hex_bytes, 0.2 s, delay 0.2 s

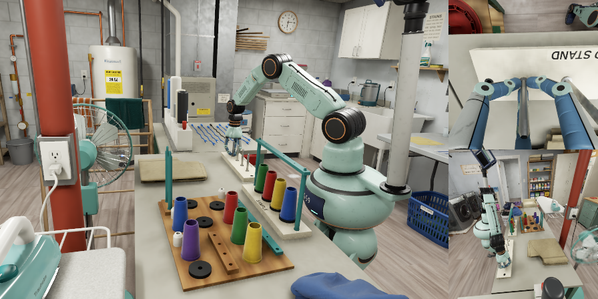R 73 484 1527, 0 100 0, -26 0 -97, 10, tips 0 -12 145, 13 7 146, -10 6 146. Base. Camera 525, 2 29 96, 100 -5 0

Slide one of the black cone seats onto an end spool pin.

804800677800800800E0F8007EE8058008008007F080A7FF800800800
